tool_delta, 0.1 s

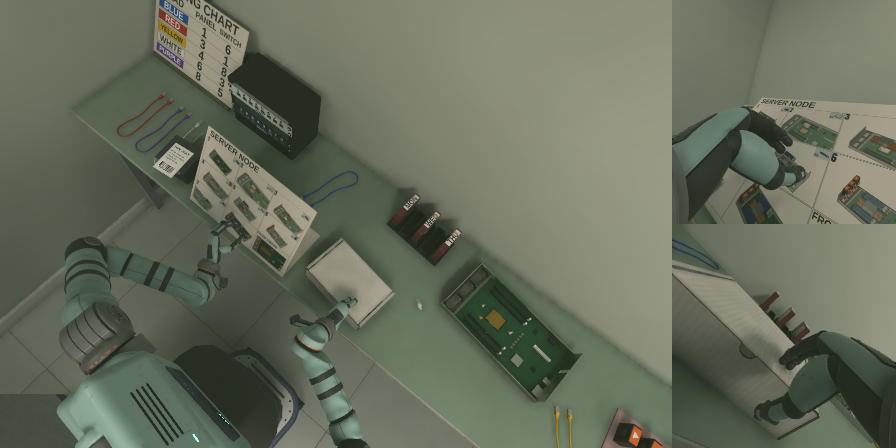R 148 1216 239, 28 93 25, 68 -38 63, 56, tips 12 4 105, 17 71 105, 4 73 106. L -172 1133 445, 75 25 62, 44 51 -74, 27, tips 12 -19 104, 18 -59 105, 3 -60 105. Base. Camera 2149, 10 92 39, 99 -10 0

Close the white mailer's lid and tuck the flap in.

R500495505500500500498t500501500i500500500m500497499 L482453482499495516501t500500500i500500500m500500500 B500500500
